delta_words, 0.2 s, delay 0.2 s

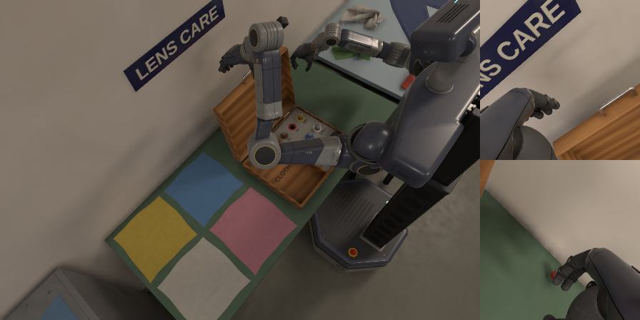R 168 1100 1072, 1 100 -1, -86 1 50, 39, tips 15 20 124, 23 74 125, 6 74 125, -10 40 66, -21 39 60. L -69 738 713, 0 100 0, 75 0 -66, 96, tips 15 12 123, 21 -106 124, 4 -106 125, -13 -107 122, -28 -104 102. Base. Camera 1224, -9 87 48, 99 11 0

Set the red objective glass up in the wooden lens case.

R left 52 down 9 away 53 cw 3 open 1t500499500m500500500r500500499l500500499 L right 0 tipaway 0 B500500500
